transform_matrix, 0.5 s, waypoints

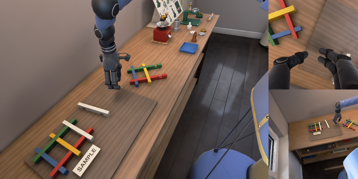R 759 -32 82, 0 1 -100, -17 99 1, 31, tips 0 -28 176, 15 26 178, -15 26 178. Camera 438 447 590, 31 -63 -71, -93 -35 -9
matrix: -0.986 -0.168 -0.003 0.759 -0.168 0.986 0.008 -0.032 0.001 0.008 -1.000 0.082; gripper: 0.031; thumb: 0.000 -0.028 0.176; index: 0.015 0.026 0.178; middle: -0.015 0.026 0.178

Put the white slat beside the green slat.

matrix: -0.999 0.039 0.005 0.825 0.039 0.999 0.003 0.116 -0.004 0.004 -1.000 0.072; thumb: 0.000 -0.027 0.176
